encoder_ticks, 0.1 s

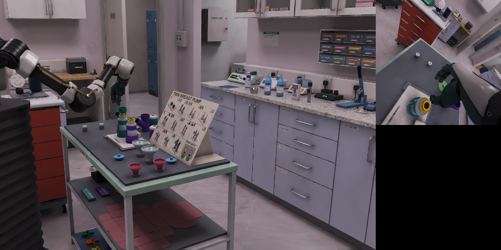R joints 33 35 90 64 -96 -40, 524 -362 213, 1 3 -100, 64 77 3, 43, tips 15 18 125, 24 76 125, 7 76 125, -10 40 66, -22 39 59. Torso joints 427. Base. Camera -1229 -1378 613, 91 32 -26, 33 -94 0
2427,2451,3068,2777,961,1590,43,15,18,125,24,76,125,7,76,125,-10,40,66,-22,39,59,427,0,0,2048

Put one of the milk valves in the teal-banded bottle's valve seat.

2428,2452,3065,2778,961,1588,43,15,17,125,24,76,125,7,77,125,-10,40,66,-21,39,59,427,16,49,2047
